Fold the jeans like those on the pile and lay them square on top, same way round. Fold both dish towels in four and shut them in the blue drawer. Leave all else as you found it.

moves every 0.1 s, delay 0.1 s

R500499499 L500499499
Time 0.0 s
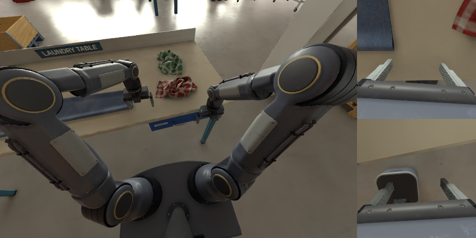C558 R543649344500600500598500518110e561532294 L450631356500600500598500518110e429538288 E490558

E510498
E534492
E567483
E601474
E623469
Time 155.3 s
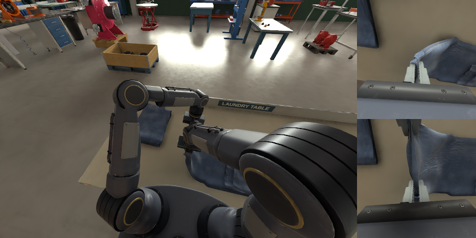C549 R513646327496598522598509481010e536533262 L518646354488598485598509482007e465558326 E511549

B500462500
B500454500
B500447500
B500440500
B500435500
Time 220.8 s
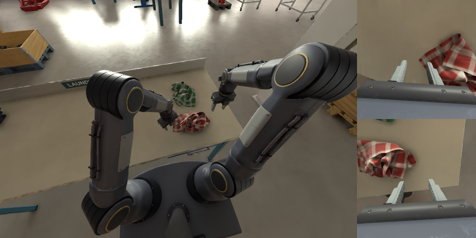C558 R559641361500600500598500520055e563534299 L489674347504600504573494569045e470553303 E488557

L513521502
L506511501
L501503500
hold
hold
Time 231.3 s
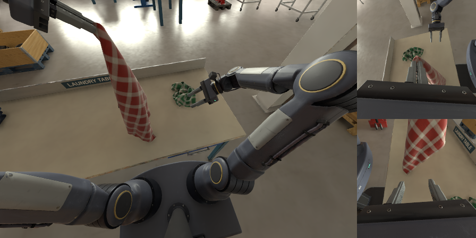C558 R515615354418557493479482596055e574537296 L444534348564566540519537409002e419532256 E488557

R501500500 L501499498
hold
hold
hold
hold
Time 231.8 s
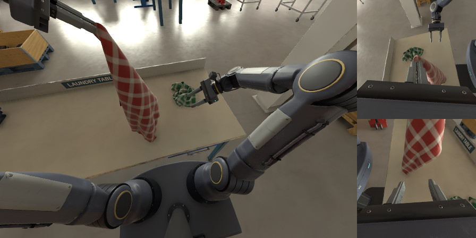C558 R515615354418557493479483596055e574537296 L444534348564566540519537409002e419532256 E488557

hold
hold
hold
hold
hold
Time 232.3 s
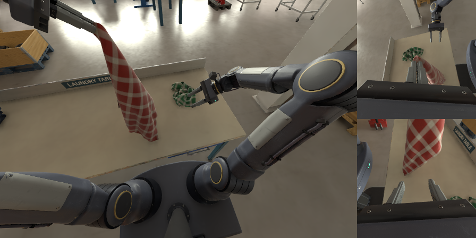C558 R515615354418557493479483596055e574537296 L444534348564566540519537409002e419532256 E488557

hold
hold
hold
hold
hold
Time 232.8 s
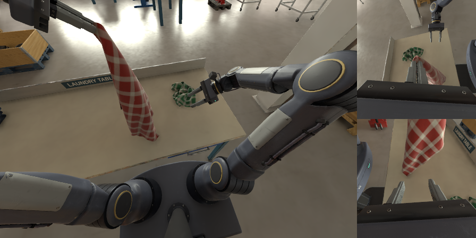C558 R515615354418557493479483596055e574537296 L444534348564566540519537409002e419532256 E488557

hold
hold
hold
hold
hold
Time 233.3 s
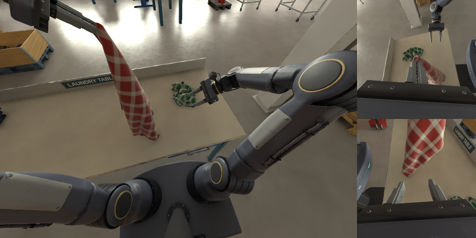C558 R515615354418557493479483596055e574537296 L444534348564566540519537409002e419532256 E488557

hold
hold
hold
hold
hold
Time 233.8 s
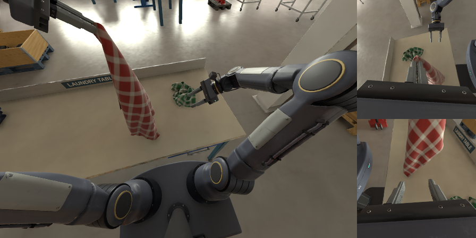C558 R515615354418557493479483596055e574537296 L444534348564566540519537409002e419532256 E488557

hold
hold
hold
hold
hold
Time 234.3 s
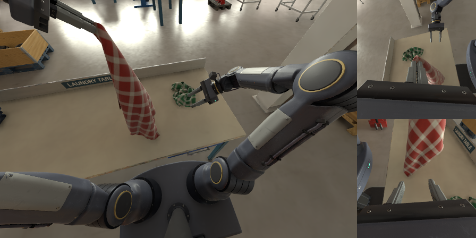C558 R515615354418557493479483596055e574537296 L444534348564566540519537409002e419532256 E488557

hold
hold
hold
hold
hold
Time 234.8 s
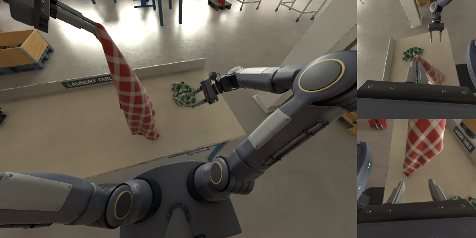C558 R515615354418557493479483596055e574537296 L444534348564566540519537409002e419532256 E488557

hold
hold
hold
hold
hold
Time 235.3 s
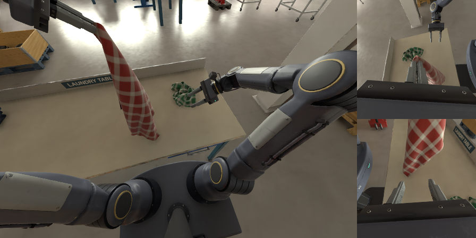C558 R515615354418557493479483596055e574537296 L444534348564566540519537409002e419532256 E488557

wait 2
R498501498500499501500 L500495500501497498500
R497503497 L500490501501493497500
R495505496500500502500 L499484501502490496500
R494507495501500503500 L499481502503488495500
R492508494501499503500 L498480502503486494500
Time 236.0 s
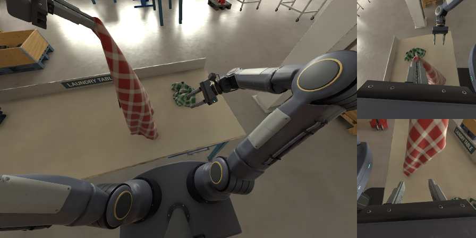C558 R513617354417555492479482596055e575537297 L444529349562562548530538412002e420531253 E488557

R492508495500499503500 L497481503503486494500
R492507495500500503500 L497482503503486494500
R493507495501500502500 L497484502503486494500
R493507495501499502500 L496487501503486494500
R493507495500499503500 L496489500503486495500
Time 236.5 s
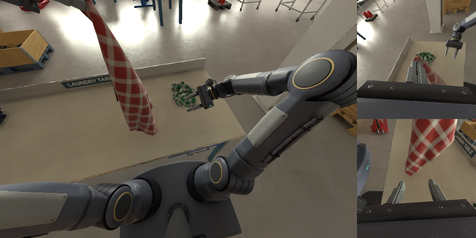C558 R509621351414551492479480596055e575539301 L442521350554553565554537425002e420531245 E488557

R493507496500500503500 L496493501503485495500
R493507495501500502500 L496495500502485496500
R493507495501500501500 L494496499501485497500
R493507496501500502500 L493497499500485497500
R493507496 L493497499499485497500
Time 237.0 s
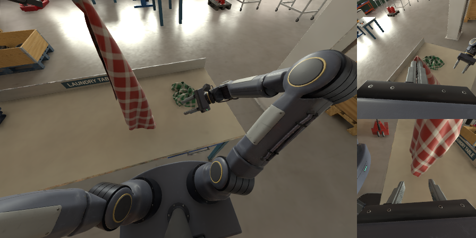C558 R506625350413548492479479595055e575541304 L439518351538548579575535443002e419532238 E488557

R494507495500499502500 L492497499499485497500
R493507495 L492498498500485498500
R493507496501500501500 L491498498500485498500
R493506496501500501500 L491498498500485497500
R493506496501500502500 L490498498499485497500
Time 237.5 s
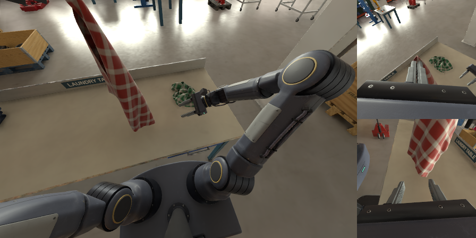C558 R502629348411545491479477595055e575543308 L435517351519547586588530464002e418532235 E488557

R493507495501499502500 L490498497499485497500
R493507495 L490498497500485498500
R493506496501500502500e497504508 L490499497500484498500
R493506496 L490499497500484497500
R493506496500500502500 L490500497499485497500
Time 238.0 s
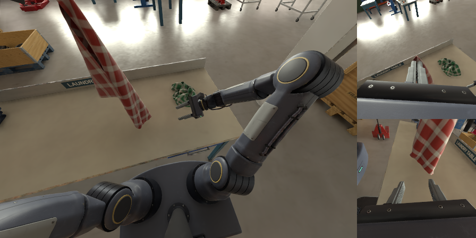C558 R498633346410542491479475595055e574545312 L430517351497548588596526489002e418532235 E488557

R493506496 L490499497499485497500
R493505496501500501500 L491499497500485497500
R493505495501499501500 L492499497501485498500
R493505495501499502500 L492500496501485498500
R493505496 L492500496501485498500
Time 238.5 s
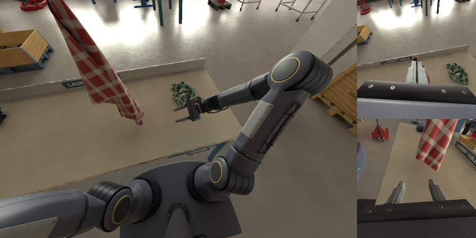C558 R495636345409540491479474594055e574548315 L425517350477548584597521515002e419532238 E488557

R493505496501500501500 L492499496502484498500
R493505496501500501500 L492499497502484498500
R493505496501500501500 L492499496502485498500
R493505496501500501500 L492500496502485498500
R493504496501500501500 L492499496502485498500
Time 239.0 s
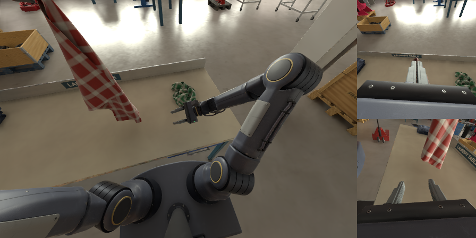C558 R491639343408539491479472594055e574550319 L421517348457547577590516541002e420531243 E488557

R493504496 L492499496501485498500
R494505496501500501500 L493499496501485498500
R494505496 L493500495502485498500
R493504496501499501500 L493499495502485498500
R492503495 L493499495502485498500
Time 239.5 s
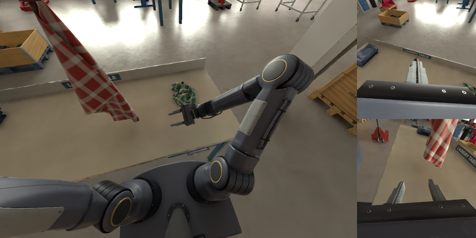C558 R488642341408537491480471593055e574553322 L417517347439547564576511564002e422530251 E488557

R493504496501500501500e505510507 L493500495502485497500
R494504496501500501500e513513506 L493500495501485498500
R495502497e514513505 L495499496501488498500
R496501498500500501500e510510503 L497499497501491499500
Re505505502
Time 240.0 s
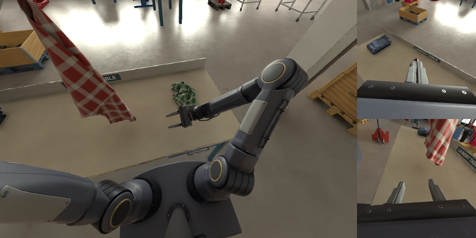C558 R484643340407536491479469593055e578558324 L414517345428549549559507580002e426530258 E488557

hold
hold
L500500498500500500500
hold
hold
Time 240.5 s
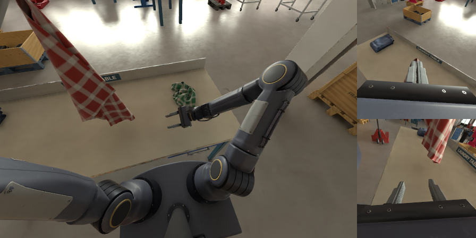C558 R484644340407535491480469593055e579559325 L414517345427549547557507582002e426530259 E488557

hold
hold
hold
hold
hold
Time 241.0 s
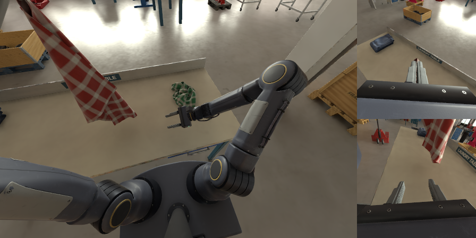C558 R484644340407535491480469593055e579559325 L414517345427549547557507582002e426530259 E488557

hold
hold
hold
hold
hold
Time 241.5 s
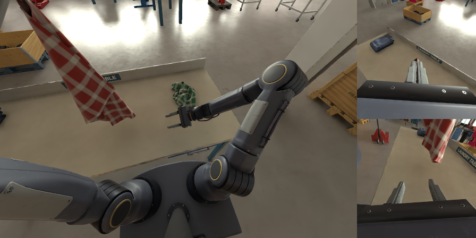C558 R484644340407535491480469593055e579559325 L414517345427549547557507582002e426530259 E488557

hold
hold
hold
hold
hold
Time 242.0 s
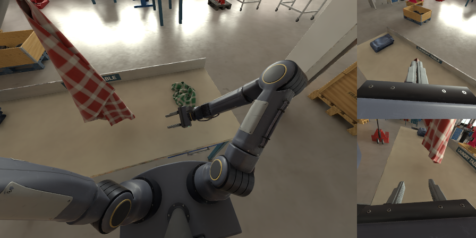C558 R484644340407535491480469593055e579559325 L414517345427549547557507582002e426530259 E488557

hold
hold
hold
hold
hold
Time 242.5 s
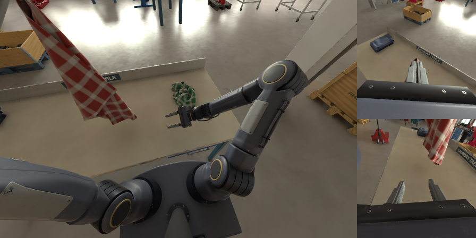C558 R484644340407535491480469593055e579559325 L414517345427549547557507582002e426530259 E488557

hold
hold
hold
hold
hold
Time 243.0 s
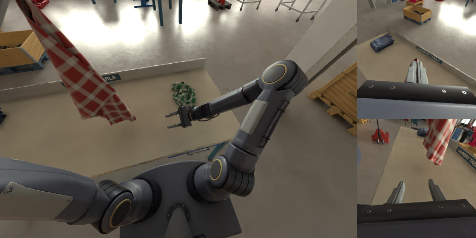C558 R484644340407535491480469593055e579559325 L414517345427549547557507582002e426530259 E488557

hold
hold
hold
L498499500502498500500
L497500501505495499500
L496500503508492499500
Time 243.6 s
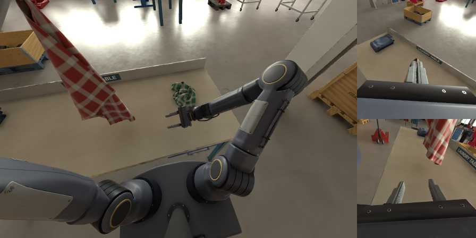C558 R484644340407535491480469593055e579559325 L413517345425548546555504584002e426530259 E488557

L496501503510490498500
L496501503510490498500
L496500502510490498500
L496500503511490499500
L496500503511489499500
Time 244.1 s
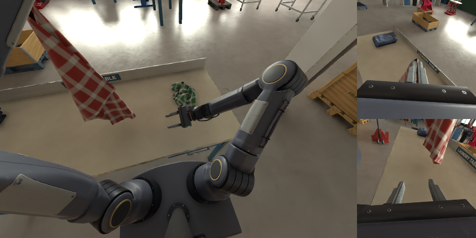C558 R484644340407535491480469593055e579559325 L411517348419542541539487591002e428530262 E488557

L496501503511489498500
L495501502510489498500
L495501502510490498500
L496500502510490499500
L496501503511490499500
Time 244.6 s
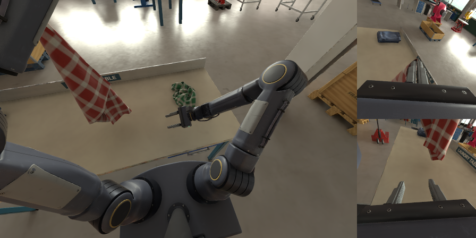C558 R484644340407535491480469593055e579559325 L409518350413538532521469593002e430531267 E488557

L496501503511489498500
L496501503511489498500
L496501502511490498500
L496501502510490499500
L495501502510490498500
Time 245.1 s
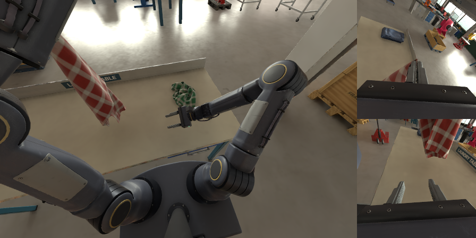C558 R484644340407535491480469593055e579559325 L407519352409535523503451587002e433532273 E488557

L496502503510490498500
L496502502510489499500
L496501502510489499500
L496501502511490498500
L496501502511490498500
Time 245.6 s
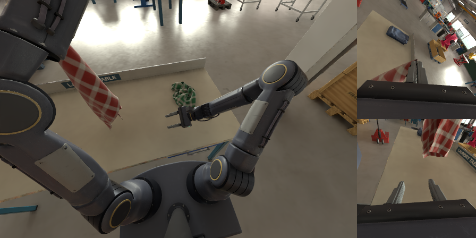C558 R484644340407535491480469593055e578559325 L405520354407535512485436576002e436534281 E488557

L497502502510490499500
L498501502508492499500
L498501501506494499500
hold
hold
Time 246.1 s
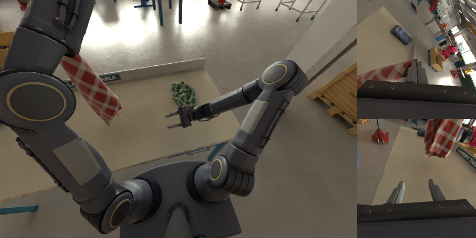C558 R484644340407535491480469593055e578559325 L404521355407536505475428565002e439537286 E488557

hold
hold
hold
hold
hold
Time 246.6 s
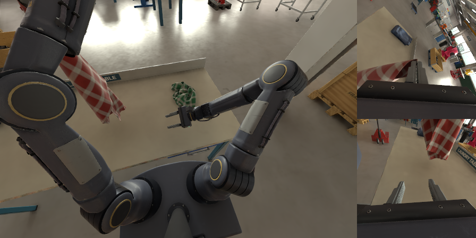C558 R484644340407535491480469593055e579559325 L404521355407536505475428565002e439537286 E488557

hold
hold
hold
hold
hold
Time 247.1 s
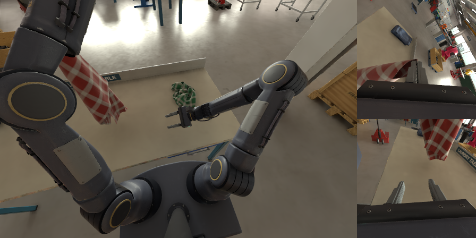C558 R484644340407535491480469593055e579559325 L404521355407536505475428565002e439537286 E488557

hold
hold
hold
hold
hold
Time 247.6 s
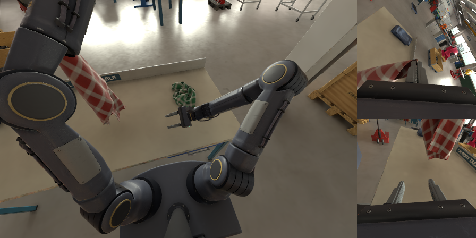C558 R484644340407535491480469593055e579559325 L404521355407536505475428565002e439537286 E488557

hold
hold
hold
hold
hold
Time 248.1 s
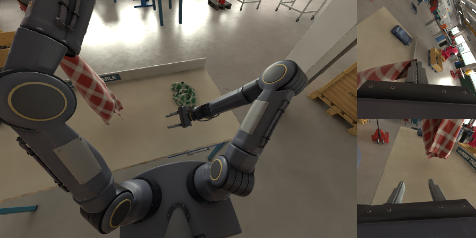C558 R484644340407535491480469593055e579559325 L404521355407536505475428565002e439537286 E488557

hold
hold
hold
hold
hold
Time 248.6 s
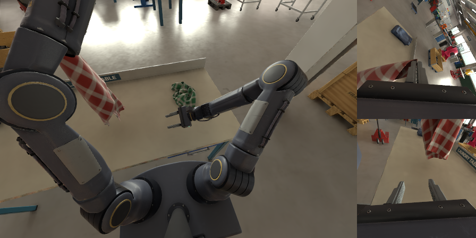C558 R484644340407535491480469593055e579559325 L404521355407536505475428565002e439537286 E488557

hold
hold
hold
hold
hold
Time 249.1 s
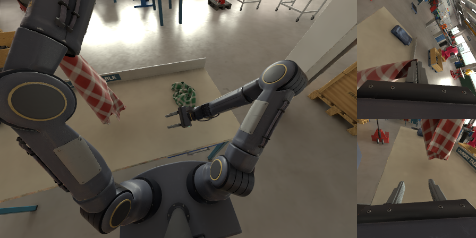C558 R484644340407535491480469593055e579559325 L404521355407536505475428565002e439537286 E488557

hold
hold
R497504497499500497503
R495510495498501493506
R492515494497502489500
R490518494496503486511
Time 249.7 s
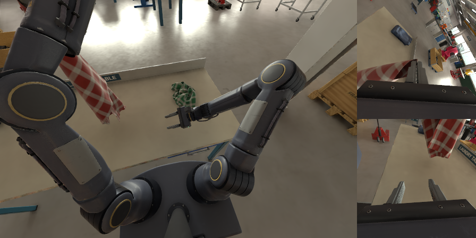C558 R483646339409541491479473594055e575558325 L404521355407536505475428565002e439537286 E488557

R488518494496503485500
R487517494496503485504
R486515495496503485500
R485514496496504485500
R483512498498507487500
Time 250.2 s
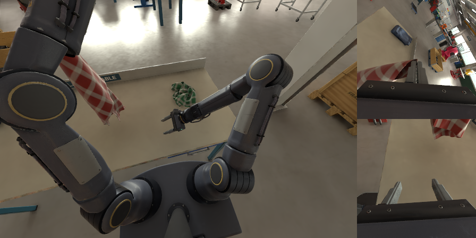C558 R476655337422562492478485596070e562554327 L404521355407536505475428565002e439537286 E488557

R481511501502510490500
R480510504504511492500
R481509505503511493500
R480505507504512493500
R478502511505513494500
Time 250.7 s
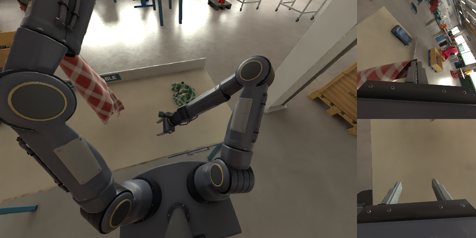C558 R466661338433574506493486599070e566569338 L404521355407536505475428565002e439537286 E488557

R475499509506513498500
R473497507506513504500e489538520
R473493506506513508500e489542518
R473491506505513509500e484538515
R473489503505512509500e479532512
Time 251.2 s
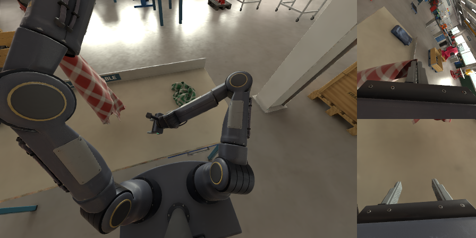C558 R453659343435571528516477596070e558587347 L404521355407536505475428565002e439537286 E488557

R474489502506512508500e474527510
R476489500505512509500e475525508
R477488498503511511500e477526506
R479488497502508513500e482527504
R481488495501507514500e485528503
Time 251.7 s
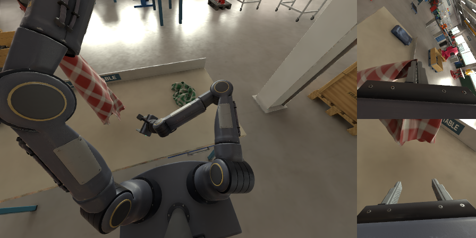C558 R440654343432557546540476589070e547601350 L404521355407536505475428565002e439537286 E488557

R481487494501506515500e486529502
R482487493501506514500
R483486492501507514500
R485486491501507515500
R486485490500506515500
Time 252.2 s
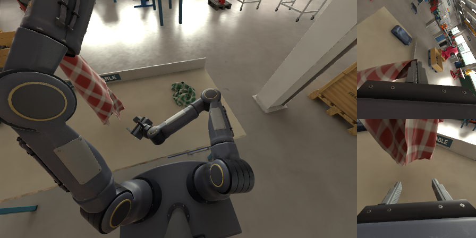C558 R431647340426538555555487583070e537614350 L404521355407536505475428565002e439537286 E488557

R488485490500506514500e482523496
R490486490501505512500e484521496
R494490492501504509500e487514496
R497493495500502506500
hold
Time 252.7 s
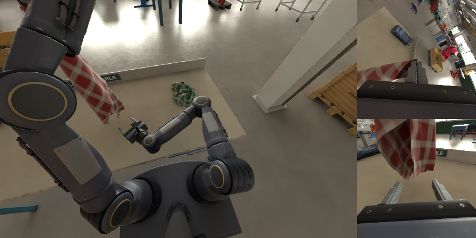C558 R426641336425522562563499577070e530622349 L404521355407536505475428565002e439537286 E488557

hold
R496501503
R491502507501501500496
R486503511
R483504514500500500494
